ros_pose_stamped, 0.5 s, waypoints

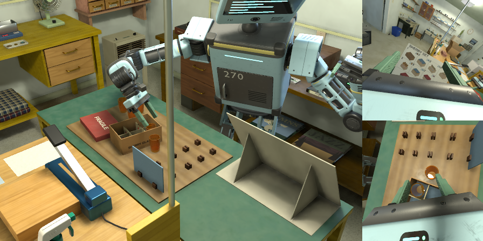R 507 -281 136, 1 59 -80, 100 -4 -2, 65. L 355 431 385, 97 -20 -11, -17 -96 24, 110. Base. Camera 1668 385 966, -77 -35 -53, -41 91 0
right_pose: {position: {x: 0.5074, y: -0.2815, z: 0.1358}, orientation: {x: -0.687, y: -0.656, z: -0.220, w: 0.222}}
right_gripper: {position: 0.0647}
left_pose: {position: {x: 0.3554, y: 0.4309, z: 0.3848}, orientation: {x: 0.746, y: 0.016, z: 0.649, w: 0.147}}
left_gripper: {position: 0.1100}
base: {forward: 0.0000, left: 0.0000, turn_left: 0.000}

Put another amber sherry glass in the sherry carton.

right_pose: {position: {x: 0.5328, y: -0.2588, z: 0.1274}, orientation: {x: -0.781, y: -0.567, z: -0.212, w: 0.156}}
left_pose: {position: {x: 0.3552, y: 0.4309, z: 0.3849}, orientation: {x: 0.746, y: 0.016, z: 0.649, w: 0.147}}
